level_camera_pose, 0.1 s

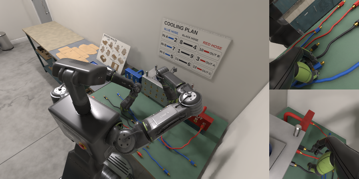R 259 725 647, 1 98 19, 65 14 -75, 31, tips 15 24 124, 24 69 125, 6 69 125, -10 40 66, -22 39 59. L -54 908 706, 1 100 9, 78 -6 63, 10, tips 16 -34 124, 24 -61 125, 6 -57 124, -10 -41 57, -22 -41 52. Base. Camera 922, 1 70 71, 100 -2 0
R565681412501598519565514425031t500500500i500500500m500500500r500500500l500500500 L486727427501600509578494563010t500500500i500500500m500500500r500500500l500500500 B500500500

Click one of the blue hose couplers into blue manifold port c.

Rr500500499 L487728427501600510578493563000t503473488i498513496m499513494r499499499l500499499
